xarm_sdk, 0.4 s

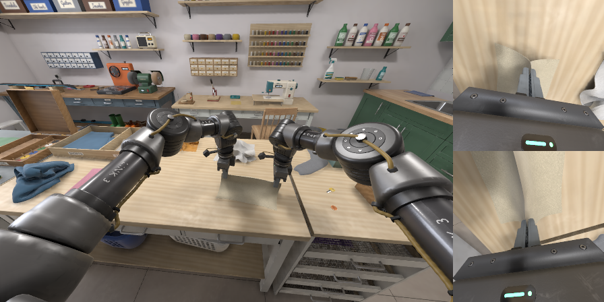R 658 -89 932, -1 0 -100, 100 0 -1, 2. L 661 149 932, 0 0 -100, 100 0 0, 2. Base. Camera 136 21 1450, 80 19 -57, 23 -97 0
right.set_servo_cartesian([657.8, -88.6, 931.7, -179.7, -0.1, 89.9])
right.set_gripper_position(17)
left.set_servo_cartesian([660.6, 148.9, 931.8, 179.9, 0.1, 89.7])
left.set_gripper_position(17)
base.move(0.0, 0.0, 0.0)

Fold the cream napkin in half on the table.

right.set_servo_cartesian([634.5, -97.6, 987.2, -179.9, -0.1, 85.0])
right.set_gripper_position(0)
left.set_servo_cartesian([656.4, 139.3, 987.0, 180.0, 0.1, 84.9])
left.set_gripper_position(0)
